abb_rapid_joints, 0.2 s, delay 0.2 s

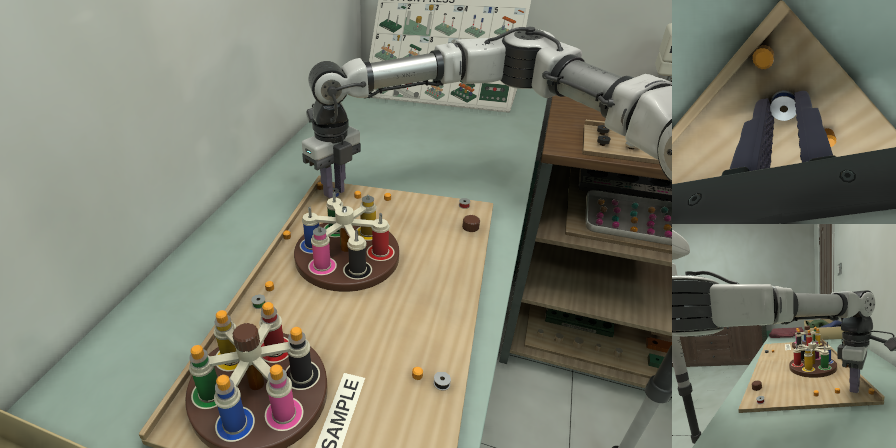R joints 45 93 -94 81 -87 87 -119, 831 -40 29, 1 0 -100, -41 -91 0, 20. Torso joints 523. Base. Camera 406 742 576, 39 -71 -58, -89 -45 -5
MoveAbsJ [44.5,93.0,-93.7,81.5,-86.7,86.6,-119.0], vmax, fine, tool0;
g_MoveTo 19.6;
Set_torso [522.7];
Set_base [0.0,0.0,0.0];

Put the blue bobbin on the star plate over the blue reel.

MoveAbsJ [44.6,93.7,-93.1,81.5,-86.1,87.2,-119.0], vmax, fine, tool0;
g_MoveTo 0.2;
Set_base [0.2,0.1,0.0];
